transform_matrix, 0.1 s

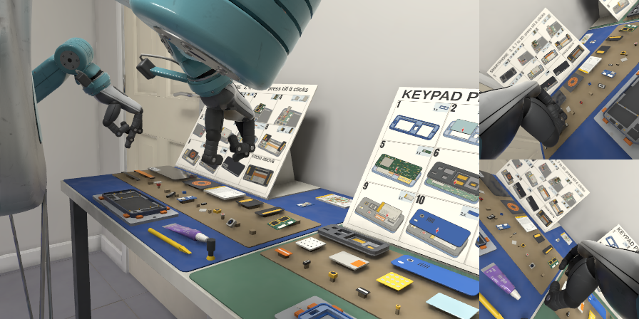R 381 -208 128, 0 0 -100, 98 19 0, 17, tips 17 23 106, 17 67 108, 6 44 75. L 373 188 110, 0 0 -100, -99 10 0, 0, tips 21 -44 80, 17 -48 124, 6 -44 75. Base. Camera 24 -680 252, 61 77 -19, 78 -62 4
right matrix: -0.192 0.981 0.002 0.381 0.981 0.192 0.001 -0.208 0.001 0.002 -1.000 0.128; gripper: 0.017; thumb: 0.017 0.023 0.106; index: 0.017 0.067 0.108; middle: 0.006 0.044 0.075
left matrix: -0.101 -0.995 0.003 0.373 -0.995 0.101 0.000 0.188 0.000 -0.003 -1.000 0.110; gripper: 0.000; thumb: 0.021 -0.044 0.080; index: 0.017 -0.048 0.124; middle: 0.006 -0.044 0.075
base: 0.000 0.000 0.000

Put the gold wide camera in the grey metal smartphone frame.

right matrix: -0.218 0.976 0.003 0.372 0.976 0.218 0.001 -0.223 0.000 0.003 -1.000 0.114; thumb: 0.016 0.020 0.106; index: 0.018 0.064 0.107; middle: 0.006 0.044 0.074
left matrix: -0.109 -0.994 0.003 0.372 -0.994 0.109 -0.002 0.185 0.002 -0.004 -1.000 0.108; index: 0.017 -0.048 0.125; middle: 0.007 -0.044 0.075
